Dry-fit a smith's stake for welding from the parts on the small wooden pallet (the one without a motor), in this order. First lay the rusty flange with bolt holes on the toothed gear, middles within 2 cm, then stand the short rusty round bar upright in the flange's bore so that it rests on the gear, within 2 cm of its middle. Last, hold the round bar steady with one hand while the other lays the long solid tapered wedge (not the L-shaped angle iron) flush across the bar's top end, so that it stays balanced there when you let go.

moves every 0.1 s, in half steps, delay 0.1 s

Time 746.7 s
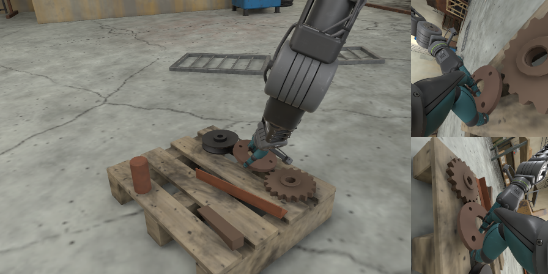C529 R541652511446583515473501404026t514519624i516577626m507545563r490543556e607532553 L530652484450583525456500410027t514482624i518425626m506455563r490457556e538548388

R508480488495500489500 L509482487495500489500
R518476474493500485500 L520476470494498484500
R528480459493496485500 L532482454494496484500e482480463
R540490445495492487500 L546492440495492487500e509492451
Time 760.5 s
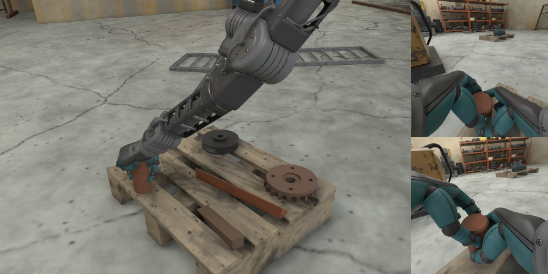C529 R444653470482577438404500527045t515516624i524575625m505577625r490542556e531553523 L442642467497587550600500507044t514487625i524428625m506428625r490458557e525543406

R498472499 L497470501
R494468501 L493468500
R489476502 L488468499
R488486504
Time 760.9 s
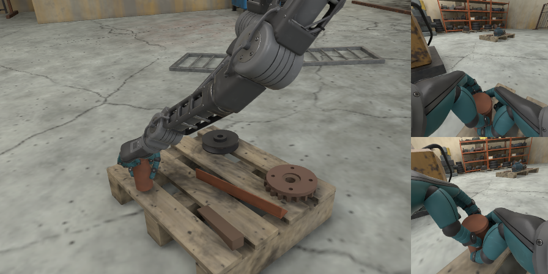C529 R446650470483577438404501527045t513516624i523575625m505577626r490542556e537554522 L444639467497587550600500507044t514487625i524429625m505428625r490458556e526543401

hold
hold
R497472501 L494466501e489494470
R500448500 L497442501e488490446
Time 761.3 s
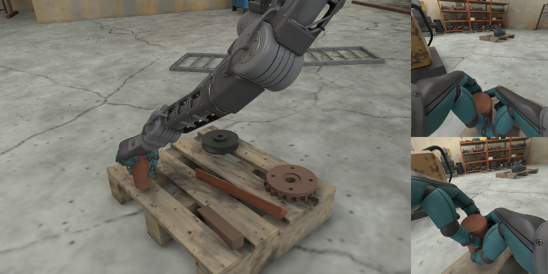C529 R445649470483577438404500527045t513516624i523575625m505577625r490542556e541555521 L443637467497587550600500507044t514487625i524429625m505428626r490458556e525542398

R511436498498500499500e581508473 L509430497501500498500e497488433
R533436501499500497500e585506485 L528434495e507494430
R563452504499502494500e590502503 L557450498501500496500e521500434
R586474505498502492500e587498521 L582470500500500493500e532506442
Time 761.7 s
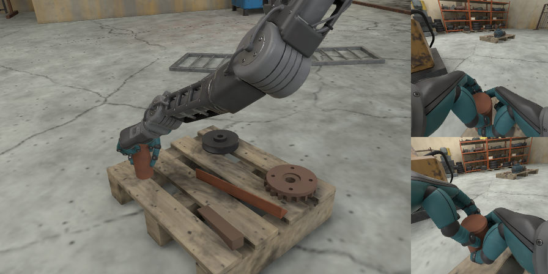C529 R448638470484577438404501527045t513516624i523575626m505577626r490542556e554556517 L446627467497587550600499507044t514487625i524429625m505428625r490458556e526541387

R601490504497500491500e584496533 L597486501500502490500e541510451
R605494502497500491500t506534491r500501500e579492540 L598490499500502490500e544510457
R603496498497500491500e574486544 L595492495500500490500e546510461
R600496496497500491500e572482537 L591492494500500490500e545508466
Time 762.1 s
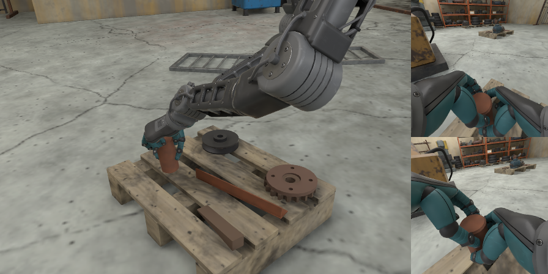C529 R470635471489578438404508528045t513516624i523575626m505577625r490542556e573554522 L467624468504587549599492507044t515487625i524429625m505428626r490458556e536543377

R599496497497498491500e572478522 L591492494500500490500e544506467
R603498498497498491500e573472514 L594494497500500490500t502465491m500518493r500499500e545506470
R606498497497500491500 L597494496500500490500e544504474
R608498498495500489500e566466516 L599494497500500490500e546502476
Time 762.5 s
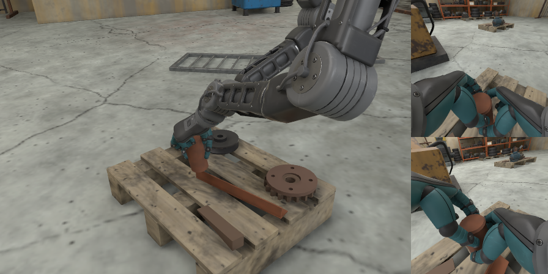C529 R492635470495578438405515527045t513516624i524575626m505577625r490543556e588549526 L488625467510587548598484508044t515487625i524429625m505428626r490458556e546545371

R606498497495500489500e559464523 L597494496500500490500e545502480
R605498499497500491500e558462518 L594496497498500492500e545502480
R603498498497500491500e556460510 L594494497498500492500e546500483
R605500499498500489500e553458507 L597496496500500490500e545500484
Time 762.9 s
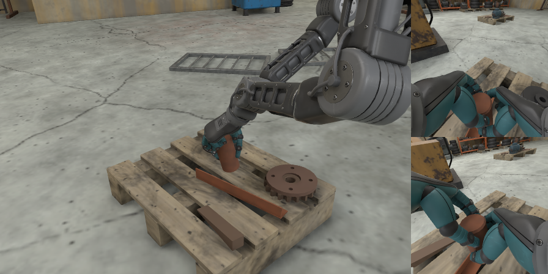C529 R515636470500578437406522527045t514516624i524575626m505577625r490543556e602541528 L510625467516586548597477508044t514487625i524429625m505428626r490457556e556546366

R608500498496500488500e549456507 L598496494500502490500e545498487
R609500497495500489500e546456507 L600496496500502490500e545498487
R606498497497500491500e539458510 L596496498500500490500e546498490
R602500499498500489500e534462511 L592496497500500490500e542496492
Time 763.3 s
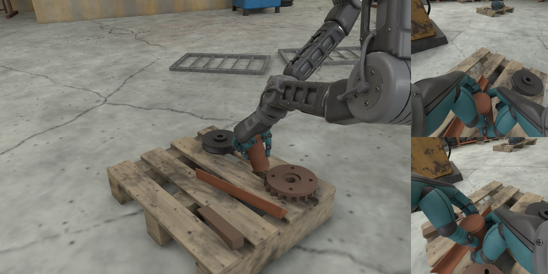C529 R540636470506577436409530527045t514516624i524575626m505577625r490543556e616529529 L535627467524585547595469508044t514487624i524428625m505428626r490457556e569546363

R590500499497500491500 L582498498498500492500e535496495
R573504499496500492500 L566500496499500494500e530498499
R550510498497500493500 L543508498501500496500e521500502
R530516499 L523514499e511502505
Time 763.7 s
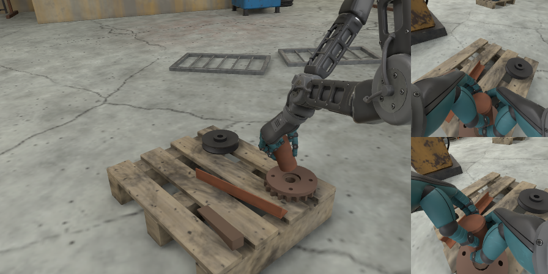C529 R556637470510576436410535527045t514516624i524575626m505577625r490543556e620524529 L551628467528584546593465508044t514487624i524428625m505428626r490457556e575546363

R513512499 L507506497
hold
L496492499
hold
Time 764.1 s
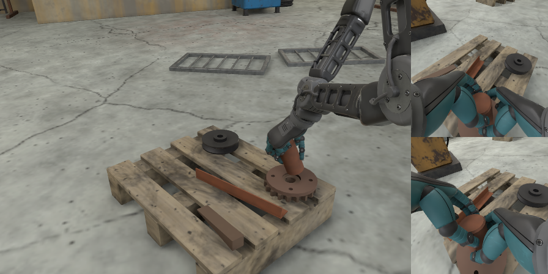C529 R560640469511576436411536527045t514516624i524575626m505577625r490543556e620524528 L554631467529584547593463508044t514487624i524428625m505427626r490457556e576546363

hold
R504506498491502499500 L496500499494502498500
R501514496485502497500 L494508501488502499500
R498518499484502499500 L492510504486502500500
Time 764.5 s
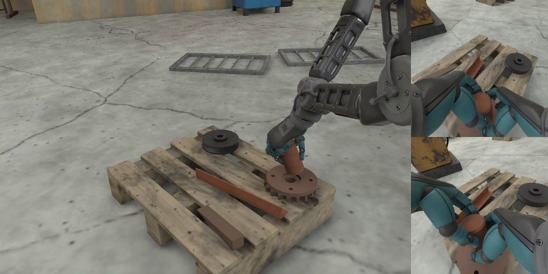C529 R560641469511575434411537527045t514516624i524575626m505577625r490543556e619525529 L555631467530584545593463508044t514487624i524428625m505428626r490457556e576546364

R499516502486502500500 L492508504488502499500
R499512502491502499500 L491504503493502500500
R496506499 L490500500
R493502500 L487496498
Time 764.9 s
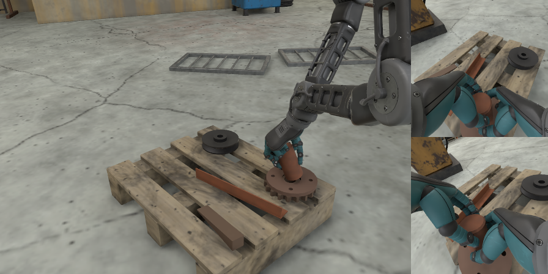C529 R559645469510569428411539525045t514516624i524575626m505577625r490543556e613531535 L553635467530588537593464510044t514487624i524428625m505427626r490457556e575549369

R490500500 L484494499
R493500503498500506500 L489494502501500506500
R498500503498500513500 L496492502503500514500
R506498502501500520500 L510488500503500521500
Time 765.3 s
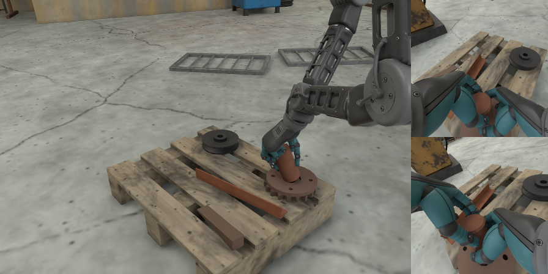C529 R557646469508569428410536525045t514516625i523575626m505577625r490543556e613532535 L551636467528588537594466510044t514487624i524428625m505428626r490457556e575549369

R510498500501500523500e510494468 L515488496502500526500
R511498498502500526500e505498467 L516488494502500528500
R510500500501500527500e500502476 L517488497504500529500
R512500501501500527500e495508482 L517490500505500528500
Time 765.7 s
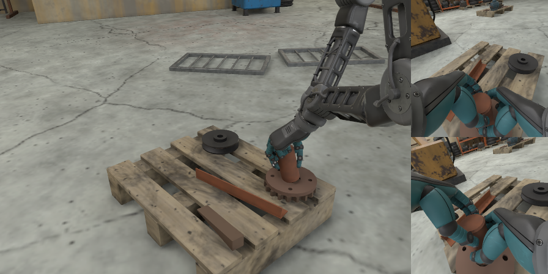C529 R559646468496571429405520525045t514516625i523575626m505577625r490543556e614531528 L555635466512592539598483509044t514487624i524428625m505428626r490457556e582548369

R512500501502500526500e491512492 L517492500504498527500
R510500500501500523500e488514497 L514492497503498524500
R509502501500500517500e487516498 L511494498502500518500
R506504502e489514502 L504496501
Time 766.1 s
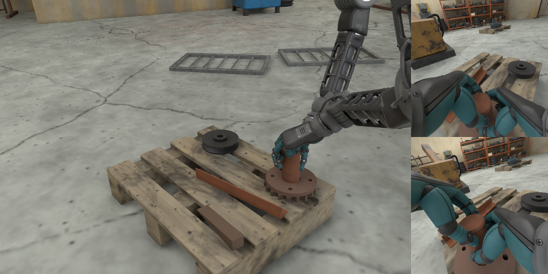C529 R561647468485570431403504525045t515516625i523575626m505576625r490543556e612533526 L559636466497591540600499509044t514487624i524429625m505428626r490457556e586548370

R503508502498502499500e490512508 L499500502502500501500
R505508503498500496500e492512512 L499502502501500498500
R506508502499500494500e492512512 L500500500499500497500
R507506500e495508507 L501498498
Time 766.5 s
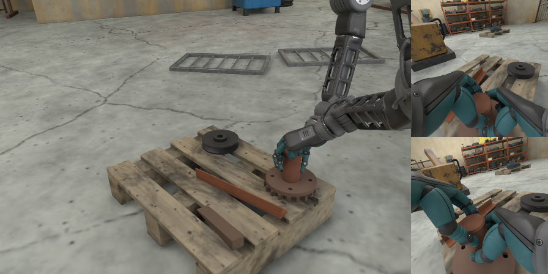C529 R561649468483570430403502526045t514516625i524575626m505577625r490543556e610535527 L560638466495591541600501509044t514487624i524429625m505428625r490457556e587548371

Re494506501
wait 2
R506508499t502518497i499491498m500491498 L500502500t501481497i498508498m501509497
R506506499t499500500i500499500m500499500 Lt500501500i500501500m500501500
Rt500498500i500502500m500502500 Lt500502500i500498500m500498500
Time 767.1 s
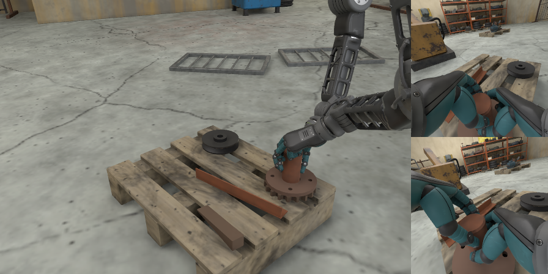C529 R561649468483570431403502526046t515515625i525575625m506577625r490543556e609535528 L560638466495591541600501509045t513489624i524430625m506428625r490457556e587548371

Rt500496500i499504500m500504500 L501496498t500503500i500495500m499495500
Rt500491499i499510500m500510500r500499502 L502478489t500506499i500487500m500488500r500501502
Rt500493500i499510500m500510500r500498506 L501458481500502500500t501507499i500486500m500487500r500502506e497484466
Rt500497500i500506500m500504500r500497507 L495450475493510503500t501502500m501491500r500503507e489480456
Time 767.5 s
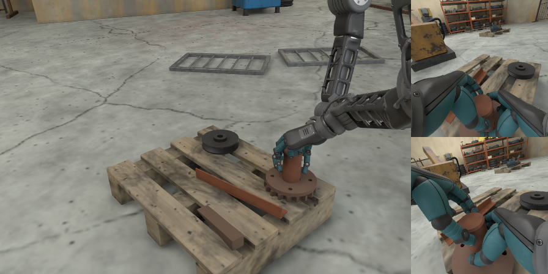C529 R562650468484570431403503526064t515507624i524585626m506587625r490542558e609536528 L560633465496591541600501508064t514496624i524417625m505417625r490458559e587546368

R499500497497500501500i500501500m500499500r500498506 L484452470487522505500t501498501i499497500r500501506
R498500499493500503500t500502500i500499500r500500504e486512517 L471466468480540508500t501496501r500500504
R498502503488498507500m500498500r500500503 L460484466476556510500
R497502508485498507500i500499500 L453496466475564512500
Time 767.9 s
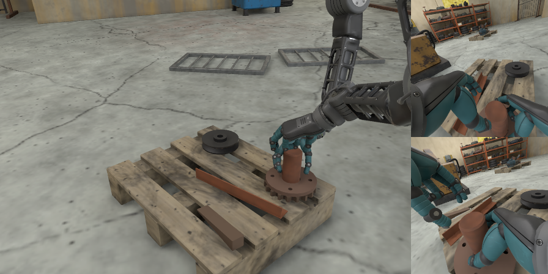C529 R562649468483567428403503525063t515508624i524586626m506586625r490540565e608537529 L556626458500595530599505486065t515494625i524414625m506413625r490459565e583543360

R498500506484500506500 L453502466477566513500e427474458
R499500504482500505500 L454506464477566513500e423472464
R501500503481498506500 L454508464479566513500r500501501e421468470
R499500504484498506500 L453510466481566514500e419466476
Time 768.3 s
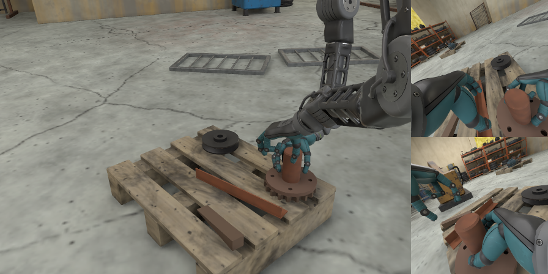C529 R562649469480557420403501525062t515508624i524586626m506585625r490540566e603541533 L546627449501599512580506440064t515493625i523414625m506413625r490459565e568537350

R499500504487500505500 L452514465481566514500e412464483
R499498502 L453516463484566513500e407460490
L453516463487566513500e402456498
L455518462489568512500e398454508
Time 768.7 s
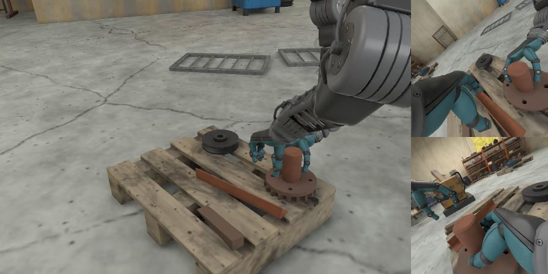C529 R561649469479550416403500525062t515508624i524586626m506585625r490540566e598544533 L535630441494600500541503409064t515493625i523414625m506413625r490460566e550529346

L454522461491568513500e398452518
L452524460495568514500e404452527
L451524459498568513500
L449528458500568514500
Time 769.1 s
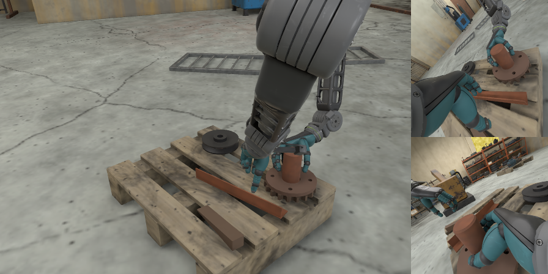C529 R562649469479550416403500524062t515508624i524586626m506585625r490540566e598544533 L523635431482598502485499401064t515493625i523414625m506413625r490460566e525517351

L452532457503568514500
L453536458505566513500
L454538461510566514500
L460542466513562513500
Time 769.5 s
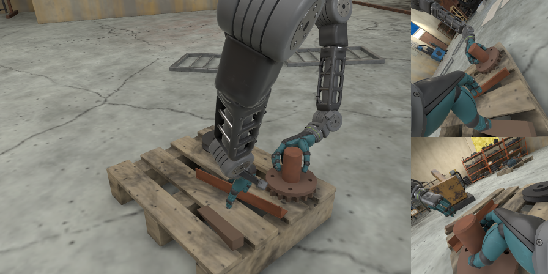C529 R561649469479550416403500524062t515508624i524586626m506585625r490540566e598544533 L512642423476595517439499421064t515493625i523414625m506413625r490460566e519517357

L467544470514554512500
L477540480513544509500
L483530486512534508500
L490516493507518505500
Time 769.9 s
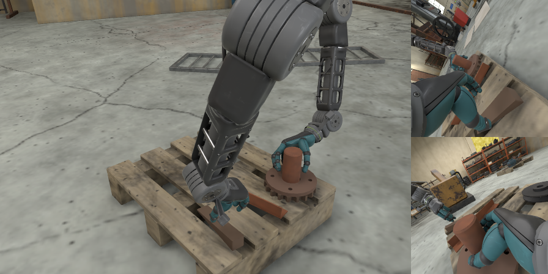C529 R562649469479550416403500524062t515508624i524586626m506585625r490540566e598544533 L507649418478592533417500444064t515493625i523414625m506413625r490460566e520524362

L497506498
hold
hold
hold
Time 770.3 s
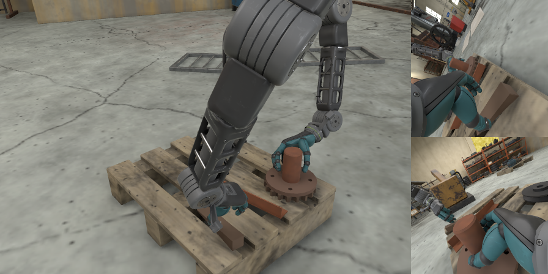C529 R562649469479550416403500524062t515508624i524586626m506585625r490540566e598544533 L506651418478591536415500448064t515493625i523414625m506413625r490460566e521526364

hold
Rt500511500i500489500m500489500 L498516503t500496500i500505500m500505500
L495532504
Rt500503500i500499500m500499500 L497538505t500496500i500504500m500505500
Rt501513498i499497499m500496498r500500498 L498536503t500496500
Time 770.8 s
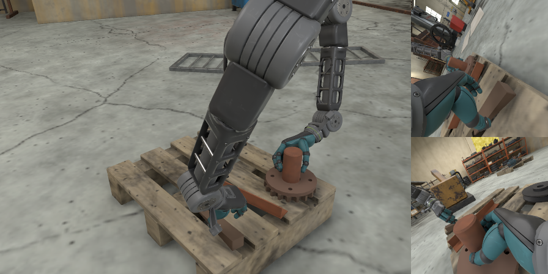C529 R561649469479550416403500524050t515514625i524579626m506578626r490540566e598544533 L505654418478591536415500448058t515491625i523418625m506417625r490460566e522529367

Rt502526495i499491498m500490497r500500497 L502534501t500493500i500504500m500503500r500500499
Rt502532492i499485497m500485496r500500497 L502530501t500498500i500501500m500501500r500499500
Rr500500497 L499518502
Rt502532491i498482497m500482495r500500497 L496508502
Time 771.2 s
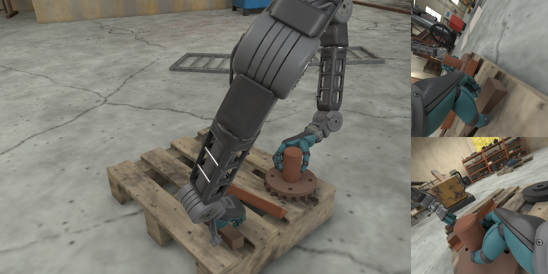C529 R562649469479550416403500525047t515517624i524579625m506579625r490540563e598544533 L506661418479591536414501448049t515485625i523422625m506420625r490460566e525536375

Rr500500497 Li501498501
Rr500500497
Rt502531492i499484497m500483496r500501497 Li502498501
L499508504501498503500
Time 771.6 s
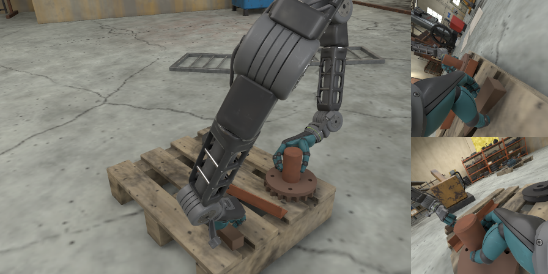C529 R562649469479550416403500525046t515516624i524578625m506578625r490540558e598544533 L505661418479591536414501448051t515486625i523420625m506420625r490459566e525536375

R501500506t502528493i499486498m500485497r500501498
Rt501527494i499487498m500486497r500501499
Rt501525495i499488498m500487497
Rt501524495r499501499 L501508506
Rt501523495i498489498m500488497r499501499
Li502498501
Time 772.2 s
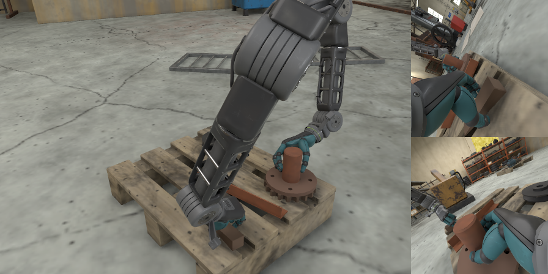C529 R562649469479550416403500525047t515516624i524578625m506578625r489542556e598544533 L505661418479591537415502448051t515486625i523420625m506420625r490459566e525536375

Rt501526494i498488498m500487497r500501500 Lt500488500i501511500m500512500
Rt501528494i499486498m499486497 Li500512500
Rt501529493m499485496 Lt500488500i500512500m500512500
Lt500501500i500513500m500510500
Rt501528493 Lt500501499i500514499m500501500
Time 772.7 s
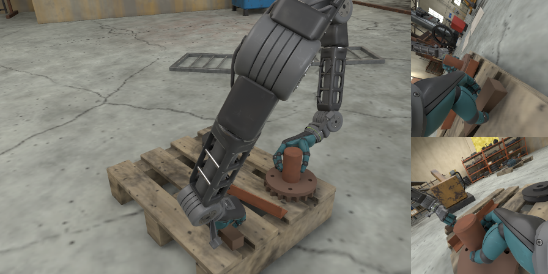C529 R562649469479550416403500525047t515516624i524578625m506578625r489543556e598544533 L506661418480591537415502448037t515480625i523423626m506432626r490459566e525536375

Lt500496499m500502499
Lt501482496i500509497m500506497r500500498
Lt502469492i499515496m499512495r500500497
Lt503463488i499517495m499517493r500500497
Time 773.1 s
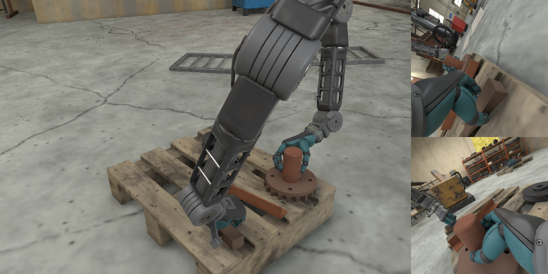C529 R562649469479550416403500525047t515516624i524578625m506578625r489543556e598544533 L506661418480591537415502448033t515479624i523430625m507433625r490459565e525536375

Rt501527494m500486497 Li499511497m499520492r500500497
L498504503r500500497
L498500503r500500497
L498486503m499520491r500500497
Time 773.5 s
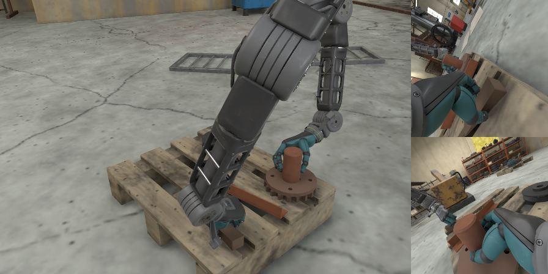C529 R562649469479550416403500525047t515516624i524578625m506578625r489543556e598544533 L505661418479590537415501448030t515478624i522432624m506433625r490459561e525536374

Rt500526494i498487498 L498462503
L499436504499496502500r500499497
L505414503500488500500t499467489
L512402508501480498500
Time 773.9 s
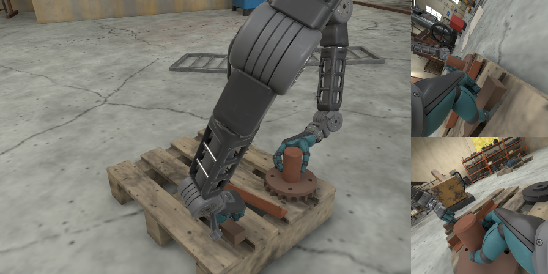C529 R562649469479550416403500525047t515516624i524578625m506578625r489543556e598544533 L505653418477591535416499446030t518477625i523432625m506433625r490459558e522526362

R501500506 L520394514501474498500t498467488r500499499
L527392524500468500500e497420433
L540396534501466498500
L554410549503466499500
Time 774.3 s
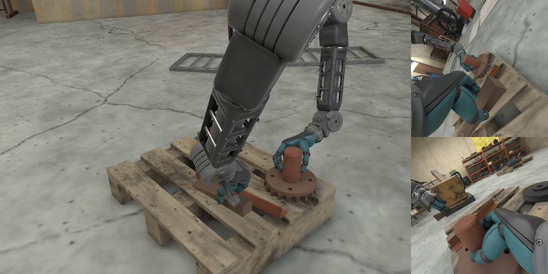C529 R562649469479550416403500525047t515516624i524578625m506578625r489543556e598544533 L510631421469591529430499429030t517477625i523432625m506433625r490457556e522509348

L570432560503468499500
L581454570501470498500
L585474575501472498500t497468488i500512497
L586486576503474499500
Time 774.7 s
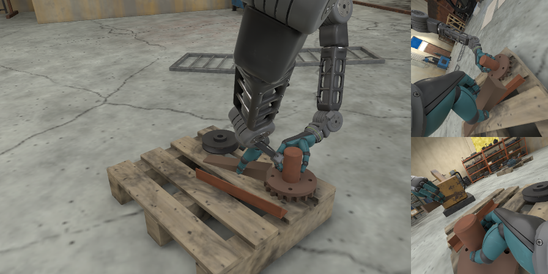C529 R562649469479550416403500525047t515516624i524578625m506578625r489543556e598544533 L524619434464591521449499414030t517477625i523432625m506433625r490457556e523508346

L589492575503474499500
L589492575501476498500e555580518
L586492576500476500500e578588517
L579496566500480500500
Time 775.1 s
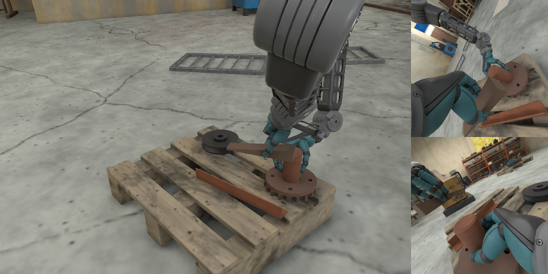C529 R562649469479550416403500525047t515516624i524578625m506578625r489543556e598544533 L540618448461591515464500407030t516477624i524432625m506433625r490457556e530520349

L568500556502484501500t499467488i499510497m499521490
L551506547502490501500
L545510540
L538512536502498501500
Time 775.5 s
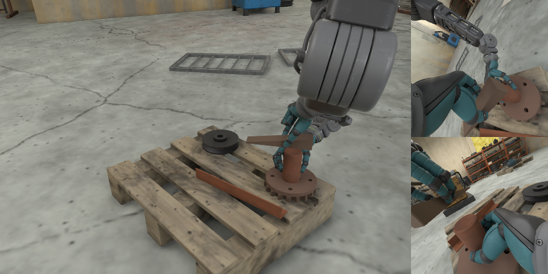C529 R562649469479550416403500525047t515516624i524578625m506578625r489543556e598544533 L556620460459591510476500403030t515477624i524432625m507433625r490457556e544537357

L535512531
L526510522
Rt500525495i499487498m500487497 L514502512
hold
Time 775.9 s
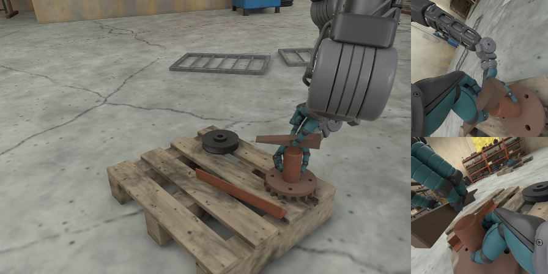C529 R562649469479550416403500525047t515516624i524578625m506578625r489543556e598544533 L562623466458590510477500403030t515477624i524432625m507433625r490457556e548541361

hold
hold
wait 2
Rt500526494 L504496505
hold
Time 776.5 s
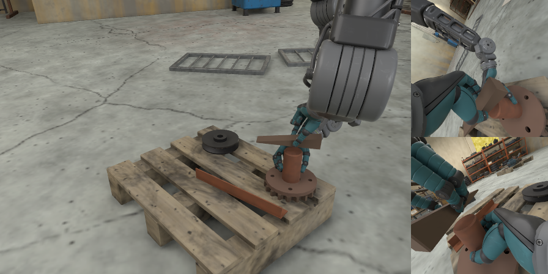C529 R562649469479550416403500524047t515516624i524578625m506578625r489543556e598544533 L562623466458590510477500403030t515477624i524432625m507433625r490457556e548541361

L502496504
Rt500528493i499486497m500486496
hold
L501498503501500498500
L502508504501500496500
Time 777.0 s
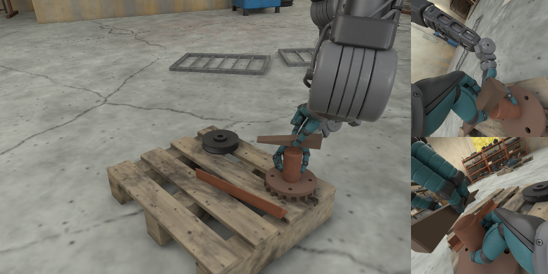C529 R562649469479550416403500525047t515516624i524578625m506578625r489543556e598544533 L562624466459590510477500403030t515477624i524432625m507433625r490457556e548541361

L503518502501500496500
L502516504502500497500e498502506
L501510503
L501508503
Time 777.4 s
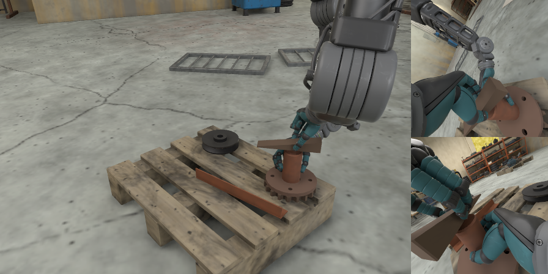C529 R562649469479550416403500525047t515516624i524578625m506578625r489543556e598544533 L562627466461591511477502403030t515477624i524432625m507433625r490457556e548542362

L502508501
Lt500467488i499509498m498522490
L502498504
hold
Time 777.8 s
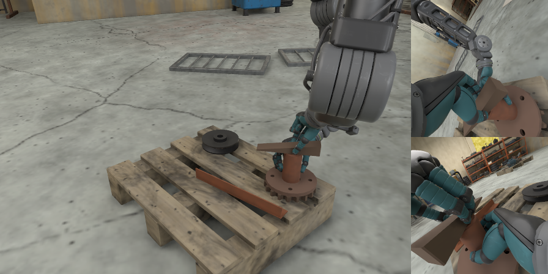C529 R562649469479550416403501525047t515516624i524578625m506578625r489543556e598544533 L562630466461591511477502403030t515477624i524432625m507433625r490457556e548542363

hold
L501498503
L501500503
hold
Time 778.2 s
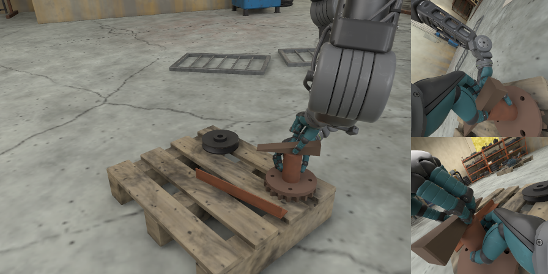C529 R562649469479550416403501525047t515516624i524578625m506578625r489543556e598544533 L562630466461591511477502403030t515477624i524432625m507433626r490457556e548542363

hold
L501506503t500483496i499505499m499512496
Lt500501500i500501500m500501500
Lt500502500i500498500m500498500
Lt500503500i500495500m500496500
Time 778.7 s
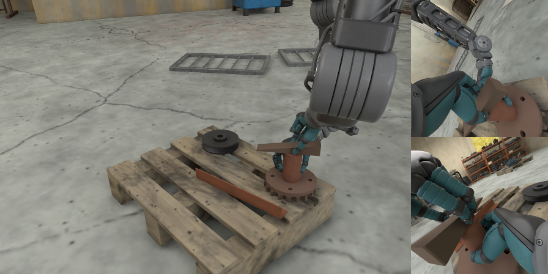C529 R562649469479550416403501525047t515516624i524578625m506578625r489543556e598544533 L562630466461591511477502403033t515480625i524432625m507432626r490457556e549542363

Lt500507500i500489500m500488500r500501502
L499498502t500513499i500486500m500483499r500501505
L499476502t500509500m500488500r500502506
L502454501t500504500r500501506
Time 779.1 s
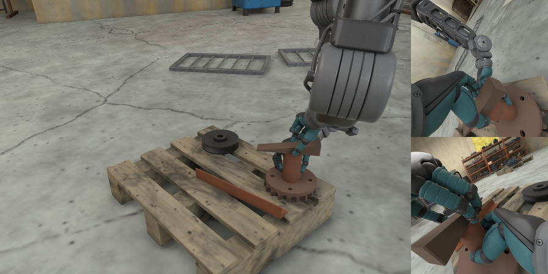C529 R562649469479550416403501525047t515516624i524578625m506578625r489543556e598544533 L562630466461591511477502403056t515489624i524419625m507417625r490459560e549542363

L502448501r500501505
L501454503m500501500e482486490
L501472503
hold
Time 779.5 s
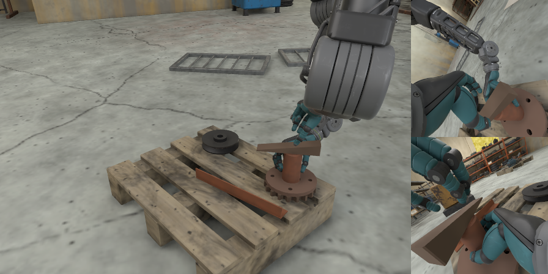C529 R562649469479550416403501525047t515516624i524578625m506578625r489543556e598544533 L562620466461591511477502403060t515491624i524416625m507415626r490460566e546540360

hold
hold
Rt501521496i498490499m500490498 L502482487
R500500507t500507500i499497500m500496500 L503464471
Rt500499500i500501500m500501500 L505452460
